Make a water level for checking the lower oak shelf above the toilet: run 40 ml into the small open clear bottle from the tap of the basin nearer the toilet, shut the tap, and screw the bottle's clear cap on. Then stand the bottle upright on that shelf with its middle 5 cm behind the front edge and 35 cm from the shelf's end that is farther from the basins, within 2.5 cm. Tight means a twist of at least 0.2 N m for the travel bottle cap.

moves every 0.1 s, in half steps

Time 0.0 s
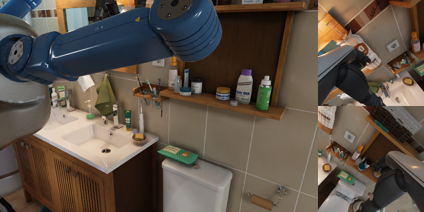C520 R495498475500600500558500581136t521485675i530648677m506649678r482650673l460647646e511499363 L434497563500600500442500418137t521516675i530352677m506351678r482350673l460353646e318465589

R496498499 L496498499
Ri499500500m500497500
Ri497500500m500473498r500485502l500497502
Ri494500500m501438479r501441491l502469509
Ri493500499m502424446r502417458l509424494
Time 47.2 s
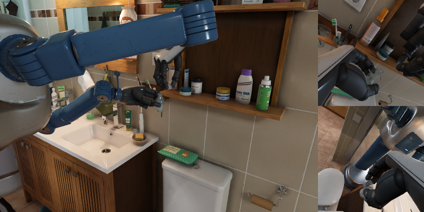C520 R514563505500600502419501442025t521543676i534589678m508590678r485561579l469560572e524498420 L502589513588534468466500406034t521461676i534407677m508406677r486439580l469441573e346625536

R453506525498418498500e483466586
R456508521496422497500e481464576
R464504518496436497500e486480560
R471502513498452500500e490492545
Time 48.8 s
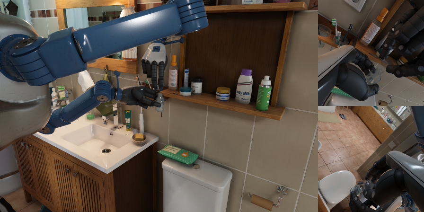C520 R502566512500600500482500402025t521543676i534589678m508589678r485561579l469560572e520491436 L502589513588534468466500406034t521461676i534407677m508406677r486439580l469441573e346625536

R496500499
R496504499
R498506500
R498508498
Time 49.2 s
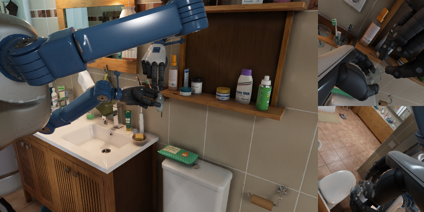C520 R502567512500600500482500402025t521543676i534589678m508589678r485561579l469560572e520491437 L502589513588534468466500406034t521461676i534407677m508406677r486439580l469441573e346625536

R498508498
R498508498
R498508500
R496508499
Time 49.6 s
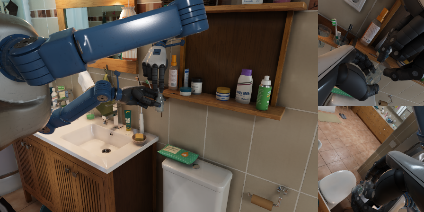C520 R503569512500600500482500402025t521543676i534589678m508589678r485561579l469560572e521493437 L502589513588534468466500406034t521461676i534407677m508406677r486439580l469441573e346625536

R496508499
R496508499
R496510499
R496510499
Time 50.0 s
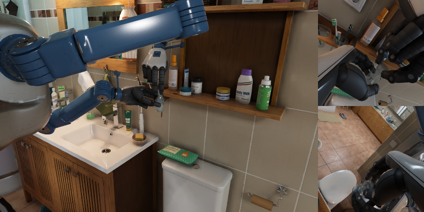C520 R503571512500600500482500402025t521543676i534589678m508589678r485561579l469560572e521494437 L502589513588534468466500406034t521461676i534407677m508406677r486439580l469441573e346625536

R496508499
R496494499
hold
hold
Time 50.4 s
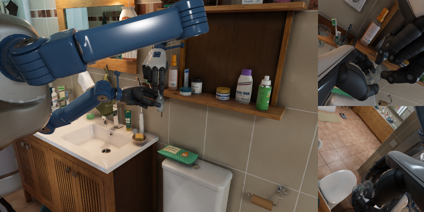C520 R503572512500600500482500402025t521543676i534589678m508590678r485561579l469560572e521494437 L502589513588534468466500406034t520461676i534407677m508405677r486439580l469441573e346625536

hold
hold
hold
hold
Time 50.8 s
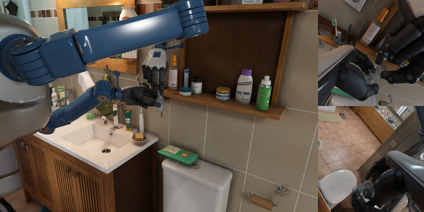C520 R503572512500600500482500402025t521543676i534589678m508590678r485561579l469560572e521494437 L502589513588534468466500406034t520461676i534407677m508405677r486439580l469441573e346625536

R498496500
R500496500
R500496500
R500498500
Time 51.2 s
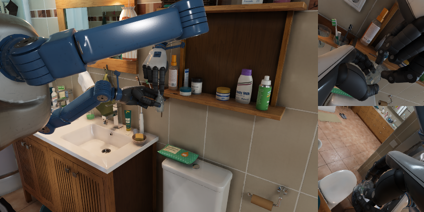C520 R503572512500600500482500402025t521543676i534589678m508590678r485561579l469560572e521494437 L502589513588534468466500406034t520461676i534407677m508405677r486439580l469441573e346625536

hold
R496500499
R496504499 L496498499
R496506499
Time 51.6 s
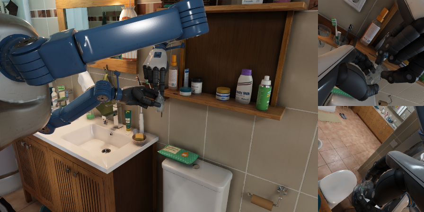C520 R504573512500600500482500402025t521543676i534589678m508590678r485561579l469560572e521495437 L502589513588534468466500406034t520461676i534407677m508405677r486439580l469441573e346625536

R496506499
R496506497
R496506497
R496506499
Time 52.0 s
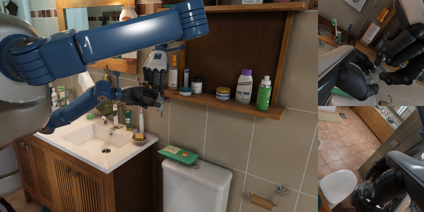C520 R504574512500600500482500402025t521543676i534589678m508589678r485561579l469560572e521496437 L502589512588534468466500406034t520461676i534407677m508405677r486439580l469441573e346625536

R496508499
R496496499 L496496499
hold
Lt504478494
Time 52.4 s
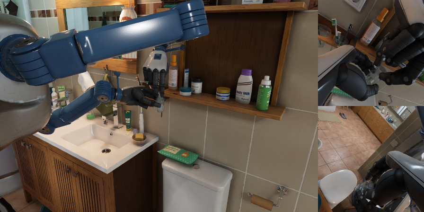C520 R504574512500600500482500402025t521543676i534589678m508589677r485561579l469560572e522496437 L502589513588534468466500406034t520461676i534407677m508405677r486439580l469441573e346625536

L496498499
hold
hold
Rt501517496i498491498m500492497
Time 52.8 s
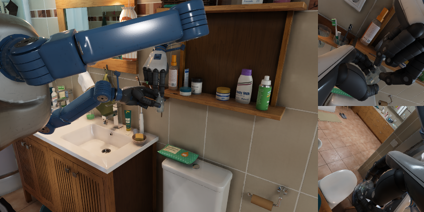C520 R504575512500600500482500402025t521543676i534589678m508589677r485561579l469560572e522496437 L502589512588534468466500406034t520461676i534407677m508405677r486439580l469441573e346625536

R496498499502518500500t502525492i498487496m500488495
R496498499502542500500t502526492
R496498497500558500500t503527492i498486496m500487495
R496498497500564500500
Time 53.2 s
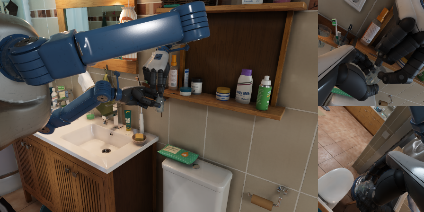C520 R504575512500600500457500410024t520543676i534588678m509589677r485561579l469560572e522498434 L502589513588534468465500406034t520461676i534407677m508405677r486439580l469441573e346625536

R498498500500566500500t504527491
R496498499502566500500 Lt505478494i499510497
R496498499502566502500
R496498497502566502500
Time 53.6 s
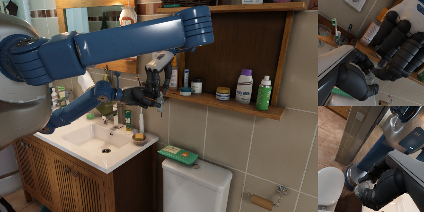C520 R504575512501600499420500440024t520543676i534588678m509589677r485561579l469560572e524501426 L502589513588534468465500406034t520461676i534407677m508405677r486439580l469441573e346625536

R496498497502566500500
R496498497504566501500
R496496499504566501500
R496496499504566501500
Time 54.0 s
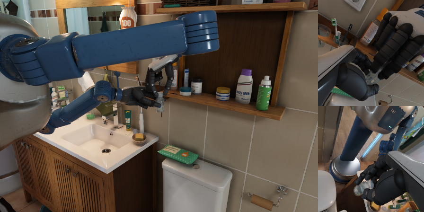C520 R504575512501600499401501485024t520543676i534588678m509589677r485561579l469560572e525505413 L502589512588534468465500406034t521461676i534407677m508405677r486439580l469441573e346625536

R496498499504566501500
R496498497504566501500
R496498497502566500500
R496498499502566500500
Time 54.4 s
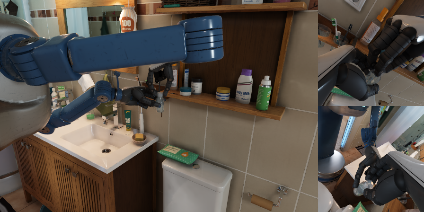C520 R504575512501600499406501533024t520543676i534588678m509589677r485561579l469560572e525508399 L502589512588534467465500406034t521461676i534407677m508405677r486439580l469441573e346625536

R496496499504564501500
R494496497504564501500t505527491i497486495
R494498497504566501500
R496498499504566499500
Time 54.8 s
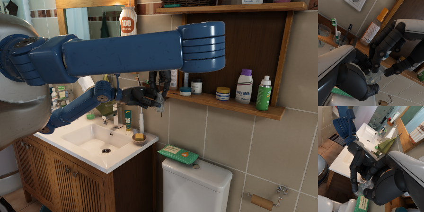C520 R504575512500600498432501573024t521543676i534588678m509589677r485561579l469560572e522511384 L502589512588534467465500406034t521461676i534407677m508405677r486439580l469441573e346625536

R494498499504566499500
R494498499502566498500
R494498499502564498500
R494498499502564498500
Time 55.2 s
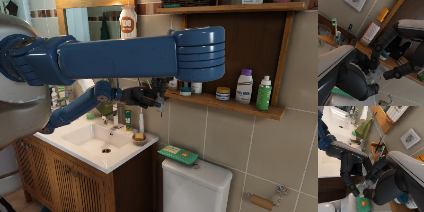C520 R504575512500600499474501597024t521543676i534588678m509589677r485561579l469560572e520514375 L502589512588534468465500406034t521461676i534407677m508405677r486439580l469441573e346625536

R494498499502564498500
R494498499502566498500
R494498499500566498500
R494498501500564498500
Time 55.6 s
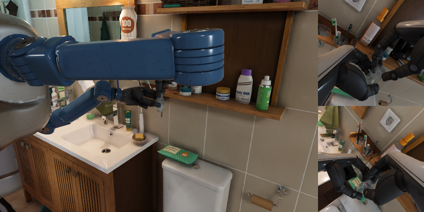C520 R504575512499600500523500597024t521543676i534588678m509589677r485561579l469560572e519515373 L502589512588534468465500406034t521461676i534407677m508405677r486439580l469441573e346625536

R496498501500564498500
R496498501498566498500
R496498501498566498500
R496498501496566497500
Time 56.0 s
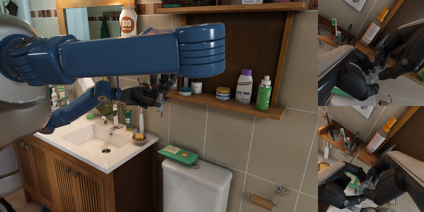C520 R504575512498600501566500575024t521543676i534588678m509589677r485561579l469560572e521511381 L502589513588534468466500406034t521461676i534407677m508405677r486439580l469441573e346625536

R496498499496566497500
R496498501496566497500
R496498501496562497500
R496498501496556497500
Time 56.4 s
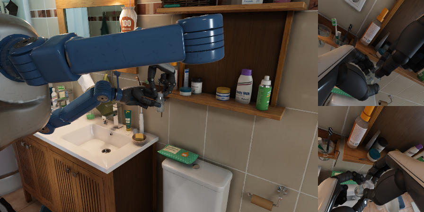C520 R504575512499600502593501536024t522543676i534588678m509589677r485561579l469560572e524506397 L502589513588534468466500406034t522461676i534406677m508405677r486439580l469441573e346625536

R496498499496548497500
R496498499496540497500
R496498499496538499500
R496498499496538499500
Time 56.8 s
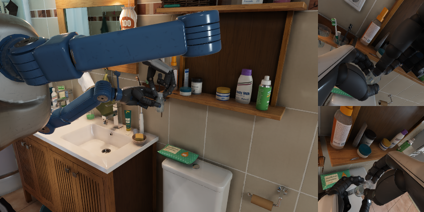C520 R504575512499600502600501505024t520543676i534588678m509589677r485561579l469560572e525504409 L502589512588535467465500406034t521461676i534406677m508405677r486439580l469441573e346625536

R496496499496538499500t507527492m499487495
R496498501496538499500
R498498500498538500500
R498498500498538500500t509528491
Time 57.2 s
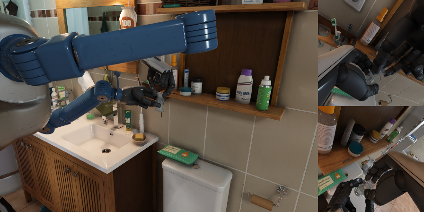C520 R504575512499600501597501477024t518543676i534587678m509589678r485561579l469560572e525503419 L502589512588535467465500406034t520461676i534407677m508405677r486439580l469441573e346625536

R496498499498538500500
R496498499498536500500t512528491
R496498499498528500500
R498498498498518500500
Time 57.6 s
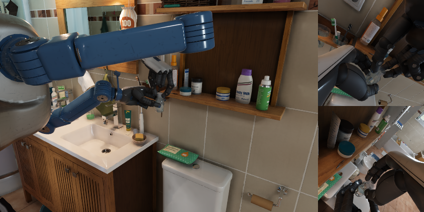C520 R504575512500600501590501456023t517543676i534586677m509590678r485561579l469560572e525504425 L502589512588535467465500406034t520460676i534407677m509405677r486439580l469441573e346625536

R496498497498514500500
R496496499500500500500t513528491m499486494 L496496499500500500500
R496496499 L496496499
hold
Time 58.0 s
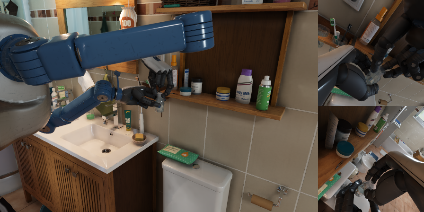C520 R504575512499600501588501453023t518543676i534586677m509589677r485561579l469560572e525503426 L502589512587535466464500407034t520460676i534407677m509405677r486439580l469441573e346625537

Rt513529491
hold
Lt505482495m500511496
Lt502492498i499505499m500505498
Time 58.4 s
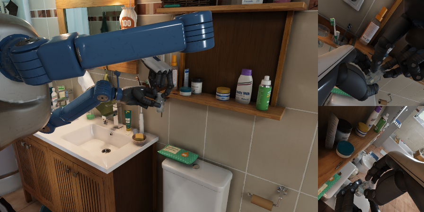C520 R504575512499600501588501453023t518543676i534586677m509589677r485561579l469560572e525503426 L502589512587535466464500407034t520460676i534406677m509405677r486439580l469441573e346625537

Rt514529491 Lt500501500i500499500m499500500
Lm500499500
Lt500501500
Rt504528490i497484495m500490496 Li500500499m500499500
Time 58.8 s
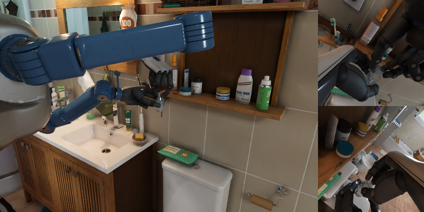C520 R504575512499600501588501453023t531543677i534589678m508585676r485561579l469560572e525503426 L502589512588535466464500407038t520462676i534404678m509403678r486439580l469441573e346625537

Rt498528490m500493497 Lt500501500i500499500m500498500
Rt496527491 Lt500506500i500494500m500494500r500501502l500501502
Lt501508501i499491501m500493500r500502506l500500504
L496498499m500496500r500502505l500501505
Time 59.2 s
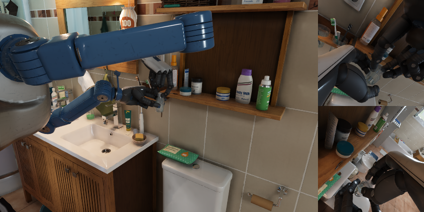C520 R504575512499600501588501453023t529544677i534590678m508587676r485561579l469560572e525503426 L502589512588535467464500407048t520467676i534398678m509397678r486441583l469441575e346625536

Rt497526491 Lt501504500i500498500r500502509l502504505
Ll501503505
Li500501500r500501506l501501505
L481498505l500499504
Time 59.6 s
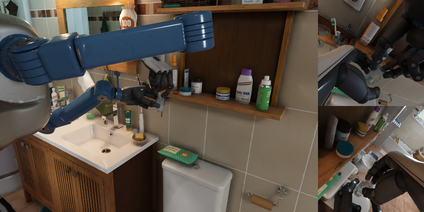C520 R504575512499600501588501453023t526544676i534589678m508588677r485561579l469560572e525503426 L502589512588535467465500407054t521471676i534396678m509396678r486443592l470444582e346625536

L462498512r500500502l500500503
R509490493t499526491m500489496 L442498519e454506523
R527482486e499484471 L429498523e442504529
R546470481500496500500e495464455 L419496523e430504529
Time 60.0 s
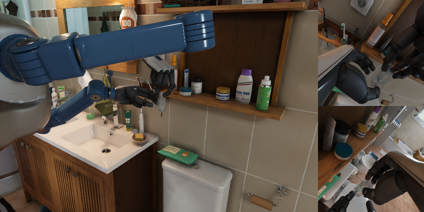C520 R507574511499600501588501453023t524544676i534589678m508588677r485561579l469560572e525502423 L492589516588535467465500406054t521471676i534396678m509396678r486443593l469444584e336627540

R561460478500492498500e491454444 L409498521l501500500e420504527
R571452477500486498500t499526492e493464436 L408500519e414502526
R576446480500480498500e495486432 L410498519e416500527
R580444481500476498500e497500435 L424498516e429496523
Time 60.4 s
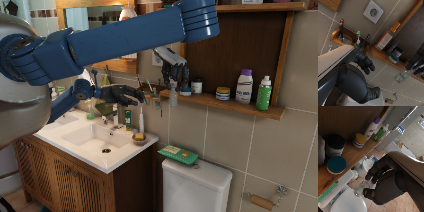C520 R522565506499600500592501462024t522543677i534588678m508588677r485561579l469560572e523495409 L473589521588535467465500406054t521471676i534396678m509396678r486443594l470444584e318628544

R582444483500476498500e496506439 L443500513e444496517
R582452494501478496500e496506453 L466500507e468494511
R578464507503478496500e498508475 L486500502
R569478524503478496500e499502494
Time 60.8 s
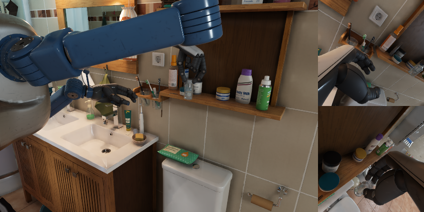C520 R540555505498600500598501479024t521543677i534588678m508589678r485561579l469560572e522496398 L465589522588535467465500406054t521471676i534396678m509396678r486443594l470444584e310627546

R559488534501480496500
R552496541501484496500 L496498501
R548500542503484496500
R542502541503486496500
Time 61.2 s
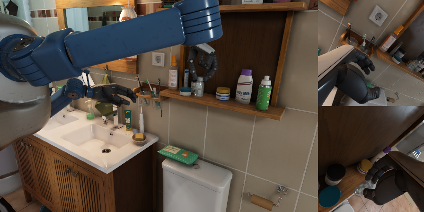C520 R553555513498600499600501492024t521543677i534588678m508589678r485561579l469560572e523496402 L465589523588535467465500406054t521471676i534396678m509396678r486443594l470444584e310627547

R538504537505488497500
R528508529505492497500
R515512519503496496500
R504506511
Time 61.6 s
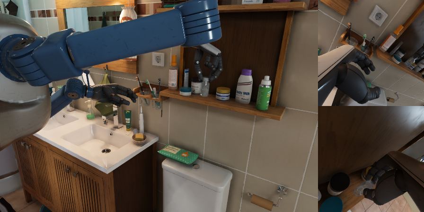C520 R560557519499600499600501498024t521543677i534588678m508589678r485561579l469560572e523497405 L465589522588535467465500406054t521471676i534396678m509396678r486443594l470444584e310627547

hold
R496496501
hold
hold
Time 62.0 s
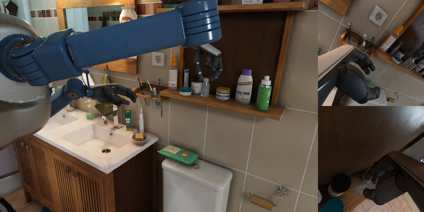C520 R560557520500600500600500499024t521543677i534588678m508589678r485561579l469560572e524497406 L465589522588535467465500406054t521471676i534396678m509396678r486443594l470444584e310627547

R496498499
hold
R496500499
R496504499
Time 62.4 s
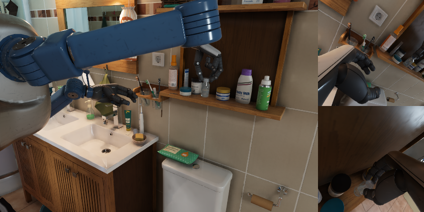C520 R560558520500600500600500499024t521543677i534588678m508589678r485561579l469560572e524497406 L465589523588535467465500406054t521471676i534396678m509396678r486443594l470444584e310627547

R496506499
R496506499
R496506499
R496496499
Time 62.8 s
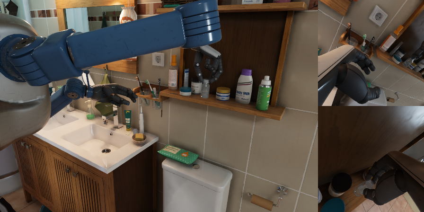C520 R560559520500600500600500499024t521543677i534588678m508588677r485561579l469560572e524498406 L465589522588535467465500407054t521471676i534396678m509396678r486443594l470444584e310627547

hold
Rt502528491i497485495m500489496
hold
hold
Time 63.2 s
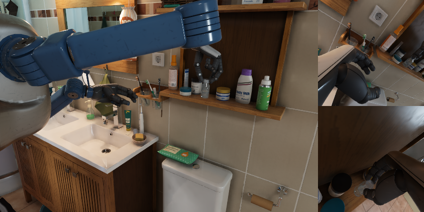C520 R560559520500600500600500499024t521543677i534588678m509589678r485561579l469560572e524498406 L465589523588535467465500406054t521471676i534396678m509396678r486443594l470444584e310627547

hold
Rt502521494i498489497m500491497
Rt501507498i499496499m500497499
Rt500499500i500501500m500501500
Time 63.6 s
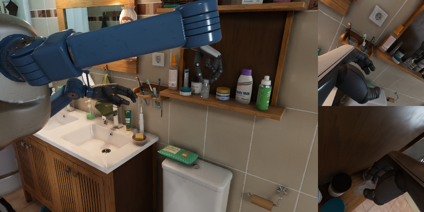C520 R560559520500600500600500498025t521543677i534588678m509589678r485561579l469560572e524498406 L465589522588535467465500406054t521471676i534396678m509396678r486443594l470444584e310627547

hold
Ri500501500m500501500
Rt500500499i500501500m500501500
Rt500498500i500503500m500503500
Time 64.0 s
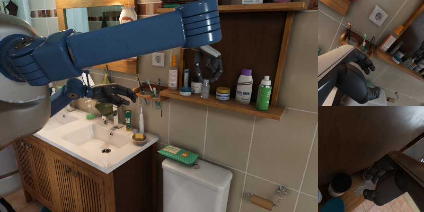C520 R560559520500600500600500498028t521541677i534590678m508591678r485561579l469560572e524498406 L465589522588535467465500406054t521471676i534396678m509396678r486443594l470444584e310627547

Rt500494500i499508500m500507500r500498503l501498503
Rt500491500i499511500m500511500r500499505l500498505
Ri500508500m500507500r500497510l501497508
Rt500497500i500503500
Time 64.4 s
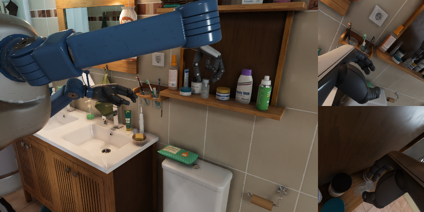C520 R560559520500600500600500499047t521532676i534601678m509601678r486559585l469557577e524498406 L465589522588535467465500406054t521471676i534396678m509396678r486443594l470444584e310627547

Rr500501505l500501504
R494496497r500500503l501500502
R496486489r500500503l501500502
R496476477
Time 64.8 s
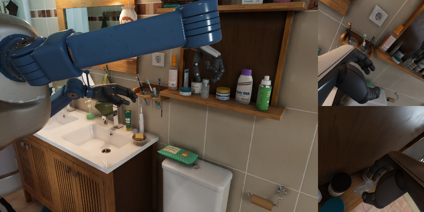C520 R560559519500600500600500498047t521532677i534601678m509601678r486558592l469556582e524498405 L465589523588535467465500406054t521471676i534396678m509396678r486443594l470444584e310627547

R495474459r500499502l500499502
R493480442
R492486430
R487488423l501500501
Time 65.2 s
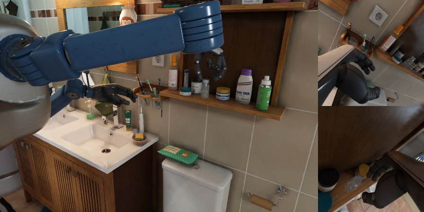C520 R559555508501600500600499499047t521532677i534601678m509601678r486557594l469555584e523501394 L465589522588535467464500407054t521471676i534396678m509396678r486443594l470444584e310627547

R481490422e489518433
R478492427
R480492440
R485494455
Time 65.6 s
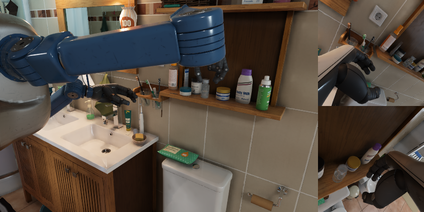C520 R556553492501600501600499498047t521532677i534601678m509601678r486557594l470555585e520506379 L465589522588535467464500407054t521471676i534396678m509396678r486443594l470444584e310627547

R491496478
R495498495
hold
hold
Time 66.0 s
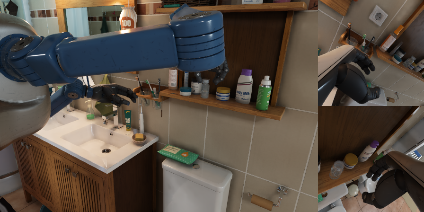C520 R555553490500600500600500498047t521532677i534601678m509601678r486557594l470555585e519507377 L465589523588535467465500406054t521471676i534396678m509396678r486443594l470444584e310627547

hold
hold
R496494497
R496494497
